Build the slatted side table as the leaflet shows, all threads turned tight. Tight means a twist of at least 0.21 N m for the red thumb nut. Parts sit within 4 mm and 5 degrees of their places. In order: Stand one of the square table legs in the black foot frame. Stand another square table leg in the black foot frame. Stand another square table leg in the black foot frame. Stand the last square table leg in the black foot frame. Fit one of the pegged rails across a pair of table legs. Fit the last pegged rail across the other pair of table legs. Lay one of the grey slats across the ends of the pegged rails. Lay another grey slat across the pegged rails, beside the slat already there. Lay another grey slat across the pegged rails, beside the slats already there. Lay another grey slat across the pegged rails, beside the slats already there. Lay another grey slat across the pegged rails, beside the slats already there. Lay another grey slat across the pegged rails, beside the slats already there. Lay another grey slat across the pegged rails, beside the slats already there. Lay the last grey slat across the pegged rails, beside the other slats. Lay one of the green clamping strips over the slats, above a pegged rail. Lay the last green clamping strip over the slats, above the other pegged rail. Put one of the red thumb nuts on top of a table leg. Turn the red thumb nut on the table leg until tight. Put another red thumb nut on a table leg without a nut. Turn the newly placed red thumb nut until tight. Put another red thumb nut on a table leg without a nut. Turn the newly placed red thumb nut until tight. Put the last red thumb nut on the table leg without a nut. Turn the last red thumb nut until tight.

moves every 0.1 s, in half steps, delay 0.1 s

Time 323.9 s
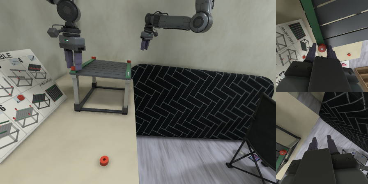C524 R515523519492598520567490574036e584474444 L433542390499600500595501469039e416431329

L501500499500388500500
L500500500500386500500
L499500501500388500500
L501500501500396500500e508508494
L501500501500418500500
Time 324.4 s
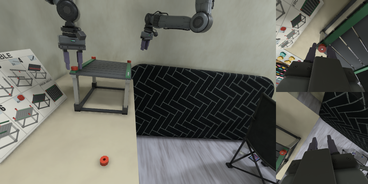C524 R515523519492598520567490574036e584474444 L433542390500600499574501568039e420435326

L499500501500446500500
L500502497500472500500
L499500499500492500483
hold
hold
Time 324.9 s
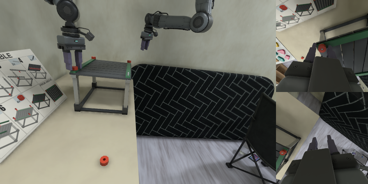C524 R515523519492598520567490574036e584474444 L433542390500600499546501589039e421436325

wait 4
L500500500500500500492
hold
hold
L500500500500518500500
L500500500500542500500
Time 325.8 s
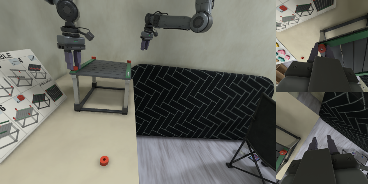C524 R515523519492598520567490574036e584474444 L433542390500600499548501588027e421436325

L500500500500572500500
L500500500500596500500
L500500500500608500500e485486510
L500500500500612500500
L499500499500612500500
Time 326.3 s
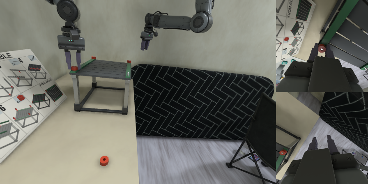C524 R515523519492598520567490574036e584474444 L433542390500600500597500526027e419434327

L499500499500612500500
L499500499500614500500
L499500499500614500500e486486512
L499500499499612501500
L497500500499612501500
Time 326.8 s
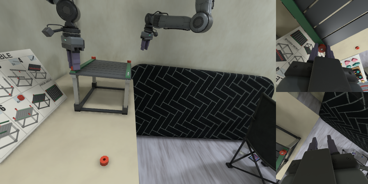C524 R515523519492598520567490574036e584474444 L433542390500600500569500427027e416431329

L497500500500614500500
L497500500500614500500
L497500500500612503500e488486516
L499500501500612503500
L499500501500614500500
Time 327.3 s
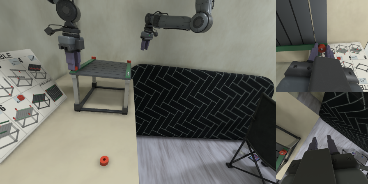C524 R515523519492598520567490574036e584474444 L433542390500600500469500405027e413427332

L499500501500612500500
L499500501500612500500
L499500501499614501500
L499500501500614503500e488486521
L500500503501612501500
